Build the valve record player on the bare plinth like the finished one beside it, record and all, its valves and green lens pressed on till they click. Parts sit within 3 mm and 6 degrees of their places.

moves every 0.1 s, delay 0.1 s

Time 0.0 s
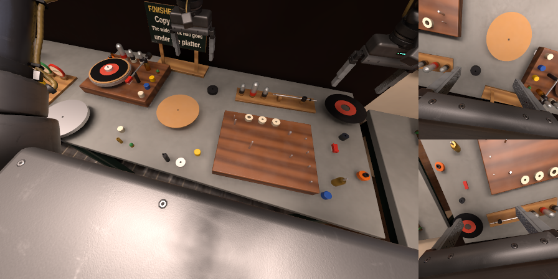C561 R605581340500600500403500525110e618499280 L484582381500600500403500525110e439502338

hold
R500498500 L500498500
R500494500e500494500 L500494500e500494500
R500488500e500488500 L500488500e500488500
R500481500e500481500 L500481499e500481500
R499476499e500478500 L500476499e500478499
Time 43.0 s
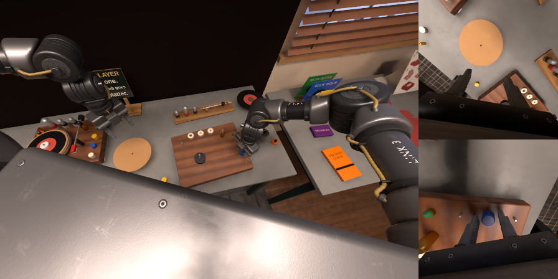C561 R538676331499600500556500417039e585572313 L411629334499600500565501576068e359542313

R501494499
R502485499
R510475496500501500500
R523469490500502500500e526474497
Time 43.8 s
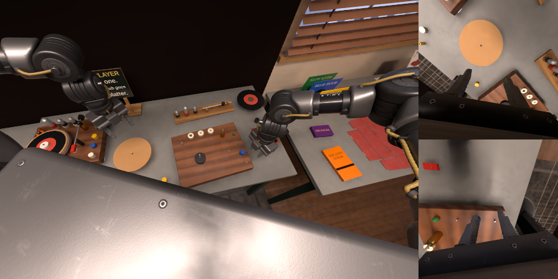C561 R554661324499600500552501414039e601560309 L411629334500600499565501576068e359542313

R560478475499505500500e556478465
R559477475499506500500e553477461
R555478477500505500500e548480459 L499500500
R550481479500505500500e540484460
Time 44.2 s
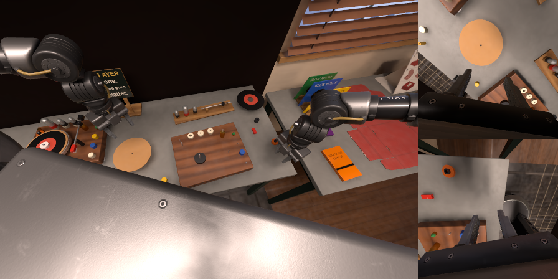C561 R577652315499600500545500411039e622552296 L411629334500600500565501576068e359542313

R540485483500504500500e531486466
R528490488
R517494493
hold
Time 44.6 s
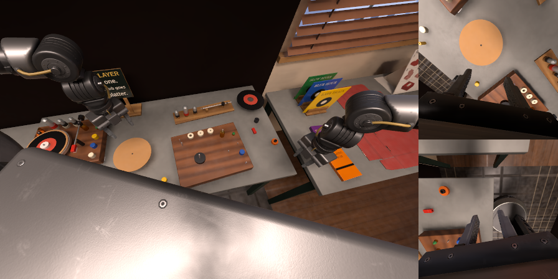C560 R591647309499600501541501409039e635547283 L411629334499600500565501576068e359542313

R502499499
hold
hold
R500500500500501500500
B500500503
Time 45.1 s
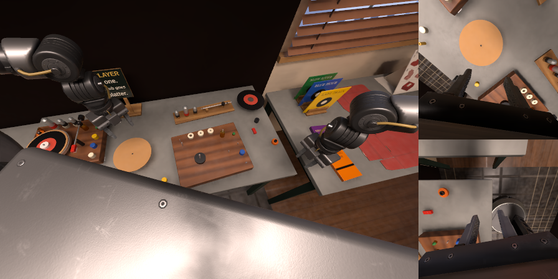C561 R592647308499600500542501409039e637546281 L411629334499600500565501576068e359542313

B500500510
B500500518
B500500526
B500500533
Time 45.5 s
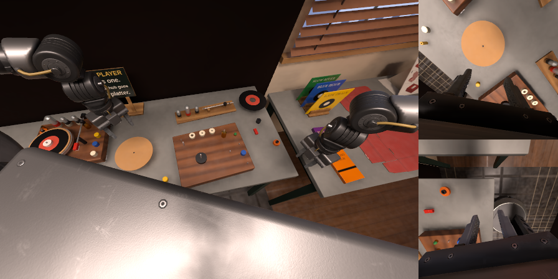C561 R592647308499600500541501409039e637546281 L411629334499600500565501576068e359542313

R499500500 L499500499 B500500540
R499500500 L499500499 B500500546
B500500552
B500500558
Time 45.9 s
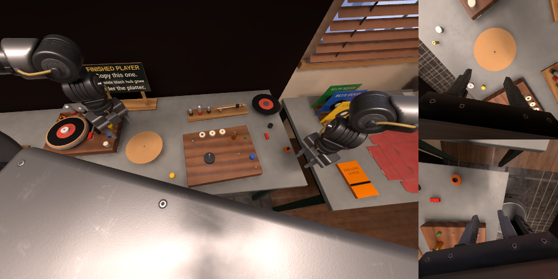C561 R592647308499600500541501409039e637546281 L411629334499600500565501576068e359542312

R499499501 B500500563
L499500499 B500500569
R499499501500499500500 B500500575
B500500578
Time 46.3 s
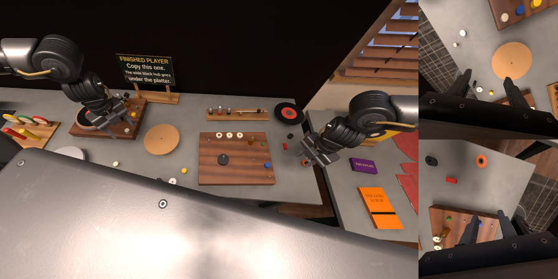C561 R592647309499600500541501409039e637546281 L411629334499600500565501576068e359542312

L499500500 B500500580
B500500583
B500500586
B500500587
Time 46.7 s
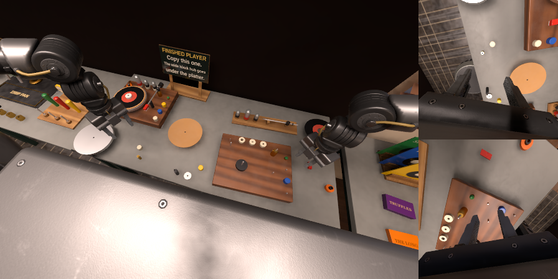C561 R592647309499600500542500409039e637546281 L411629334500600500565501576068e359542312

B500500590
B500500590
L499500499 B500500588
B500500587
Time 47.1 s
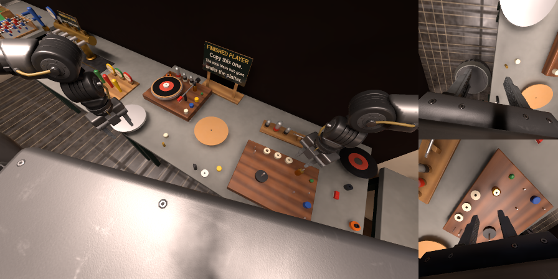C561 R592647309499600500542500409039e637546281 L411629334500600500565501576068e359542312

B500500586
B500500583
B500500580
B500500579
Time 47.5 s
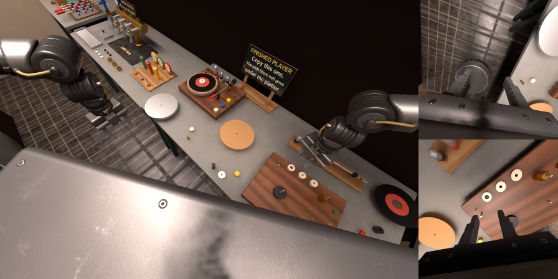C561 R592647309499600500542500409039e637546281 L411629334500600500565501576068e359542312

B500500575
R500500499 B500500568
L501499500 B500500564
B500500559
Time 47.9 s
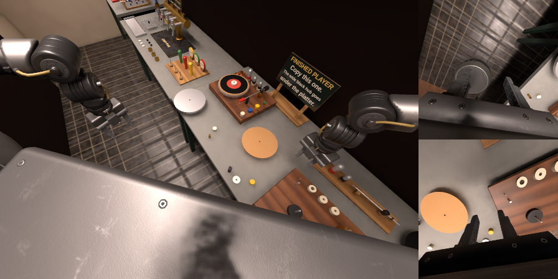C561 R592647309499600500542500409039e637546281 L411629334500600500565501576068e359542312

B500500553
L501500500 B500500546
R501500499 B500500539
L501500500 B500500533
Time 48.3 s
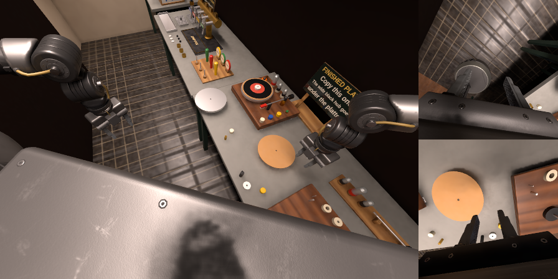C561 R592647309499600500542500409039e637546281 L411629334500600500565501576068e359542312

B500500525
B500500518
R501500499500501500500 L501500501 B500500510
B502500505
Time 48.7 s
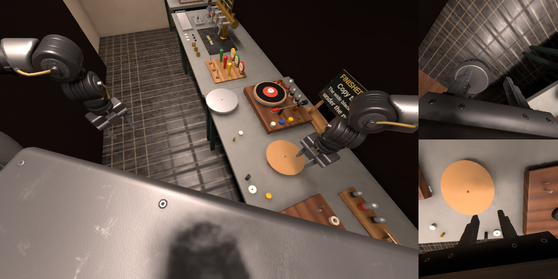C561 R592647309499600500542500409039e637546281 L411629334500600500565501576068e359542312

B510500506
L501500500 B523500512
B537501520
R500502506 B549501526
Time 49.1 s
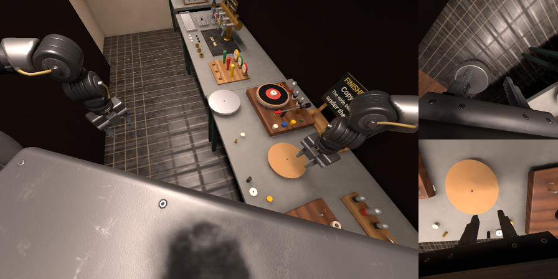C560 R592646309499600501541501409039e637546283 L411629335500600500565500576068e359542315

L500502505 B557502530
B563502533
B566502535
B566502534
